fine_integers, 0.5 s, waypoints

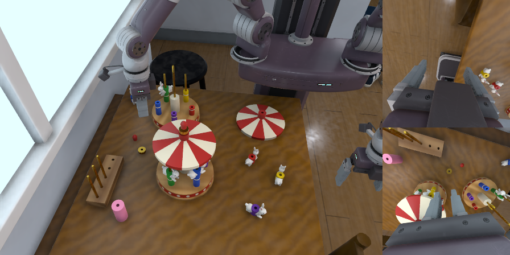R 371 -496 225, 0 -1 -100, -91 -42 0, 26. L 467 144 127, 0 0 -100, 0 -100 0, 94. Base. Camera 982 -248 829, -67 -11 -73, -16 99 0
37079,-49627,22478,26341,-16929,177,2567,46663,14399,12658,-31407,0,20,9400,0,0,0

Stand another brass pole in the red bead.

48732,-58263,18016,26201,-13544,4611,2567,46693,14382,12641,-31399,0,24,9400,0,7,2
